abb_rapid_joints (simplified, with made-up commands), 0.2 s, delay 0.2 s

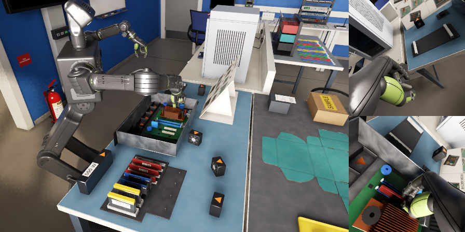R joints 103 36 -118 99 98 -38 -2, 490 -91 48, -5 -11 -99, 49 86 -12, 0, tips 15 39 123, 23 53 125, 6 53 125, -10 43 56, -22 42 51. L joints 118 104 -96 125 92 -74 8, 348 402 193, 0 0 -100, -96 26 0, 15, tips 15 -26 124, 15 -68 125, 6 -43 74, -10 -40 66, -21 -39 59. Torso joints 414. Base. Camera 225 -1188 745, 19 81 -56, 98 -21 3
T_ROB_R: MoveAbsJ [102.6,36.0,-118.4,98.5,98.3,-37.7,-2.4], v10, fine, tool0;
T_ROB_R: g_MoveTo 0.0;
T_ROB_R: Set_thumb [15.1,39.1,123.3];
T_ROB_R: Set_index [23.3,53.3,124.9];
T_ROB_R: Set_middle [5.7,53.4,124.8];
T_ROB_R: Set_ring [-9.9,42.8,56.1];
T_ROB_R: Set_little [-22.2,41.5,51.1];
T_ROB_L: MoveAbsJ [117.6,103.5,-96.2,125.5,91.7,-73.8,8.1], v10, fine, tool0;
T_ROB_L: g_MoveTo 14.5;
T_ROB_L: Set_thumb [15.1,-26.1,124.3];
T_ROB_L: Set_index [15.1,-67.8,125.3];
T_ROB_L: Set_middle [6.5,-43.4,73.7];
T_ROB_L: Set_ring [-9.6,-39.9,65.6];
T_ROB_L: Set_little [-21.4,-39.2,59.1];
Set_torso [413.9];
Set_base [0.0,0.0,0.0];

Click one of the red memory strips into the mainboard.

T_ROB_R: MoveAbsJ [100.9,36.3,-119.3,98.3,97.2,-36.9,-2.8], v60, fine, tool0;
T_ROB_R: Set_thumb [21.6,79.6,98.5];
T_ROB_R: Set_index [18.1,31.3,113.9];
T_ROB_R: Set_middle [4.6,32.8,112.3];
T_ROB_R: Set_ring [-9.9,42.9,55.6];
T_ROB_R: Set_little [-22.0,41.5,50.5];
T_ROB_L: MoveAbsJ [117.6,103.3,-96.2,125.4,91.7,-73.8,8.2], v10, fine, tool0;
T_ROB_L: g_MoveTo 14.3;
T_ROB_L: Set_thumb [15.2,-25.4,124.7];
T_ROB_L: Set_index [15.4,-67.3,125.0];
T_ROB_L: Set_middle [6.3,-43.0,73.1];
T_ROB_L: Set_ring [-9.6,-40.0,65.8];
T_ROB_L: Set_little [-20.9,-39.0,58.3];
Set_base [0.0,-0.1,0.0];
